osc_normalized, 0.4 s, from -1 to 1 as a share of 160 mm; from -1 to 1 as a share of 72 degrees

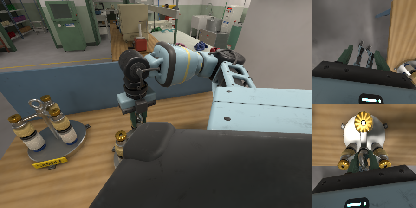R 323 -375 224, 1 0 -100, -62 -79 -1, 27. L 398 253 316, 0 1 -100, 31 -95 -1, 64. Base. Head -66 38. Camera 123 -78 577, 32 -72 -61, -91 -41 0

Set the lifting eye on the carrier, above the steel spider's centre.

[0.001, -0.002, 0.000, 0.003, 0.003, -0.584, 0.99, 0.000, 0.000, 0.000, 0.000, 0.000, 0.000, -0.16, 0.000, 0.000, 0.000, 0.000, 0.000]
